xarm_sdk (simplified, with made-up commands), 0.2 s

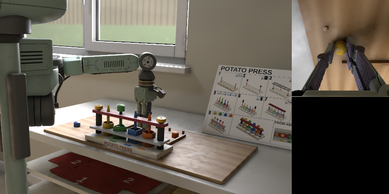R 740 48 835, 0 0 -100, -100 -9 0, 24. Base. Camera -202 -748 1184, 75 63 -19, 65 -76 3
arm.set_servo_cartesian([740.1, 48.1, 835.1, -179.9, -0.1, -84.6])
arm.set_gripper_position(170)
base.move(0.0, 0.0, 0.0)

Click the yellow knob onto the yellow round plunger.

arm.set_servo_cartesian([735.1, 48.3, 856.1, -179.9, -0.1, -84.6])
arm.set_gripper_position(98)
base.move(-0.1, 0.0, 0.0)
